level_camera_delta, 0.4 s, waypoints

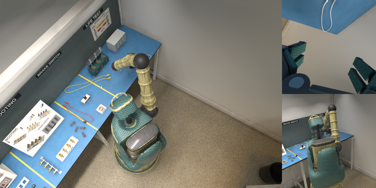R -88 1666 1167, 71 41 58, -18 -69 70, 112. Base. Camera 1847, -1 90 43, 100 1 0

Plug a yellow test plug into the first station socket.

R463496518528512544500 B500500500
